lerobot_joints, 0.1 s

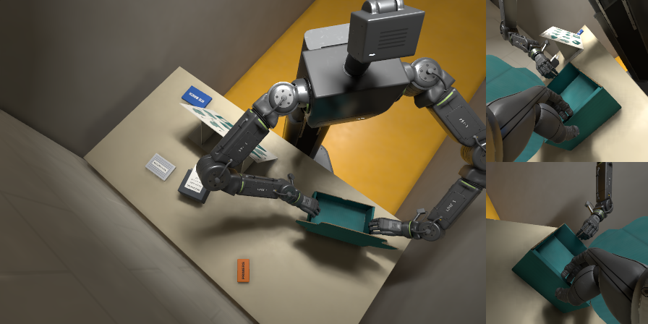R joints 63 57 -121 122 -8 -21 60, 333 -115 89, 14 11 -98, 43 89 16, 19, tips 13 23 104, 18 54 105, 4 55 104, -10 56 102, -23 57 92. L joints 71 38 -112 74 -38 52 68, 448 128 91, 0 -18 -98, 43 89 -16, 20, tips 13 -23 105, 18 -55 105, 3 -56 105, -11 -56 102, -23 -58 92. Torso joints 838. Base. Camera 524 -354 1264, -35 0 -94, 15 99 -6
{"right_j1.pos": 63.5, "right_j2.pos": 57.3, "right_j3.pos": -120.6, "right_j4.pos": 121.6, "right_j5.pos": -8.1, "right_j6.pos": -21.4, "right_j7.pos": 60.2, "right_grip.pos": 23, "right_thumb_x.pos": 12.6, "right_thumb_y.pos": 23.2, "right_thumb_z.pos": 104.5, "right_index_x.pos": 17.6, "right_index_y.pos": 54.4, "right_index_z.pos": 104.8, "right_middle_x.pos": 3.6, "right_middle_y.pos": 54.6, "right_middle_z.pos": 104.2, "right_ring_x.pos": -10.4, "right_ring_y.pos": 56.0, "right_ring_z.pos": 101.8, "right_little_x.pos": -22.7, "right_little_y.pos": 57.4, "right_little_z.pos": 91.6, "left_j1.pos": 70.7, "left_j2.pos": 37.6, "left_j3.pos": -111.8, "left_j4.pos": 74.3, "left_j5.pos": -38.3, "left_j6.pos": 52.0, "left_j7.pos": 67.8, "left_grip.pos": 24, "left_thumb_x.pos": 12.7, "left_thumb_y.pos": -23.1, "left_thumb_z.pos": 104.8, "left_index_x.pos": 17.6, "left_index_y.pos": -55.0, "left_index_z.pos": 105.5, "left_middle_x.pos": 3.4, "left_middle_y.pos": -55.9, "left_middle_z.pos": 105.3, "left_ring_x.pos": -10.9, "left_ring_y.pos": -55.8, "left_ring_z.pos": 102.4, "left_little_x.pos": -22.8, "left_little_y.pos": -58.3, "left_little_z.pos": 92.0, "t1.pos": 838.4, "forward.pos": 0.0, "left.pos": 0.0, "turn_left.pos": 0.0}

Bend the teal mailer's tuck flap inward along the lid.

{"right_j1.pos": 63.0, "right_j2.pos": 56.2, "right_j3.pos": -121.1, "right_j4.pos": 119.9, "right_j5.pos": -7.7, "right_j6.pos": -21.3, "right_j7.pos": 60.2, "right_grip.pos": 26, "right_thumb_x.pos": 12.7, "right_thumb_y.pos": 23.1, "right_thumb_z.pos": 104.5, "right_index_x.pos": 18.6, "right_index_y.pos": 56.5, "right_index_z.pos": 105.8, "right_middle_x.pos": 4.1, "right_middle_y.pos": 56.0, "right_middle_z.pos": 106.4, "right_ring_x.pos": -10.4, "right_ring_y.pos": 56.1, "right_ring_z.pos": 101.7, "right_little_x.pos": -22.7, "right_little_y.pos": 57.5, "right_little_z.pos": 91.6, "left_j1.pos": 69.9, "left_j2.pos": 36.6, "left_j3.pos": -112.2, "left_j4.pos": 73.0, "left_j5.pos": -39.0, "left_j6.pos": 51.1, "left_j7.pos": 67.4, "left_grip.pos": 26, "left_thumb_x.pos": 12.9, "left_thumb_y.pos": -23.1, "left_thumb_z.pos": 104.8, "left_index_x.pos": 17.7, "left_index_y.pos": -56.9, "left_index_z.pos": 106.7, "left_middle_x.pos": 3.8, "left_middle_y.pos": -55.4, "left_middle_z.pos": 105.7, "left_ring_x.pos": -10.9, "left_ring_y.pos": -56.5, "left_ring_z.pos": 102.4, "left_little_x.pos": -22.9, "left_little_y.pos": -58.4, "left_little_z.pos": 92.0, "t1.pos": 836.2, "forward.pos": 0.0, "left.pos": 0.0, "turn_left.pos": 0.0}
